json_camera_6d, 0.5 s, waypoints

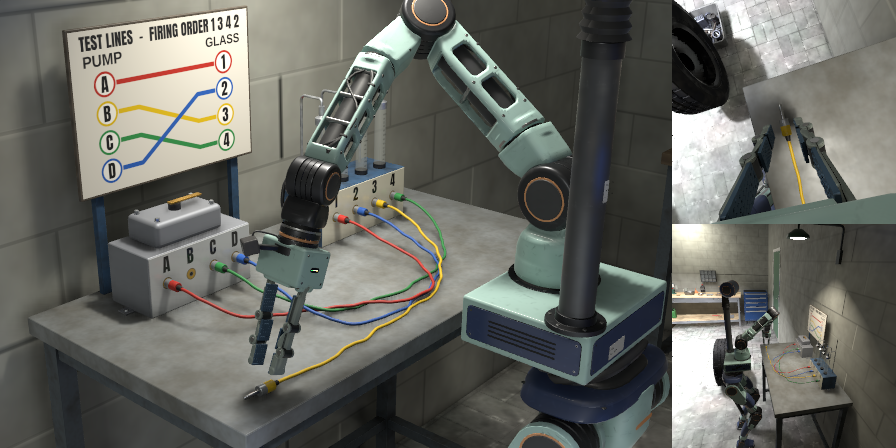R -104 204 1457, -25 96 9, -72 -25 65, 34. Base. Camera 1627, 0 -94 -35
{"arm": {"position": [-0.104, 0.204, 1.457], "rotation": [-0.648, -0.095, -0.755, -0.719, -0.249, 0.649], "gripper": 0.034}, "base": [0.000, 0.000, 0.000]}

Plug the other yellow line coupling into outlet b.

{"arm": {"position": [-0.107, 0.242, 1.470], "rotation": [-0.654, -0.097, -0.750, -0.713, -0.251, 0.655], "gripper": 0.034}, "base": [0.000, 0.000, 0.000]}
